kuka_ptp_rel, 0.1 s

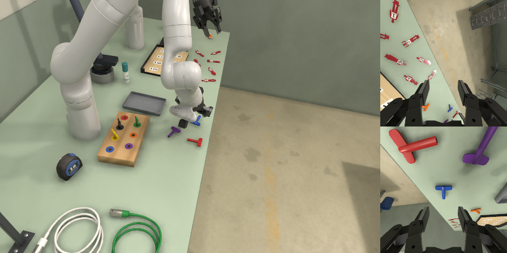R joints 21 40 42 129 -82 60 -24, 443 -217 77, 17 53 -83, -95 31 0, 56. L joints 14 7 -6 131 -1 10 99, 459 180 211, 49 -19 -85, 74 -42 53, 56. Camera 442 -947 717, -2 71 -71, 99 11 9

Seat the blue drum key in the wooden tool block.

R: PTP_REL {A1 -0.52, A2 1.48, A3 -0.74, A4 0.11, A5 -1.61, A6 0.02, A7 1.69}
